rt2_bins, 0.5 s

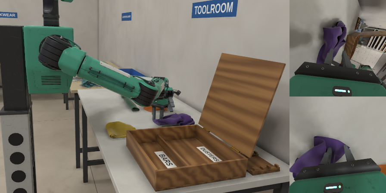R 619 26 868, 0 0 -100, -55 83 -1, 41. L 708 33 925, -2 -87 -49, -2 -49 87, 30. Base. Camera 106 -1420 1378, 28 93 -24, 96 -28 4

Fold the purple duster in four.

0 128 128 122 128 128 128 160 128 128 128 128 128 128 187 128 128 128
